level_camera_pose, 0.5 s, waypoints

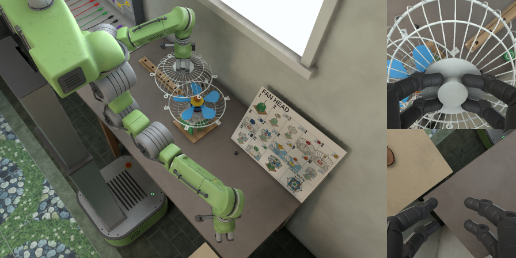R 96 1142 327, 0 100 0, -12 0 99, 36, tips 19 -26 147, 18 26 146, -18 26 147, -18 -26 147. L -42 1060 982, -1 100 0, 2 0 100, 21, tips 19 19 129, 18 -17 130, -18 -19 131, -18 21 131. Base. Camera 1350, 0 84 54, 100 0 0
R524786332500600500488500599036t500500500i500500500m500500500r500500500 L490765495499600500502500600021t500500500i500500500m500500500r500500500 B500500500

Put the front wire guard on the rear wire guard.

Rr500501500 L504773473500600499481501598006t500495497i500513492m500514492r500482490
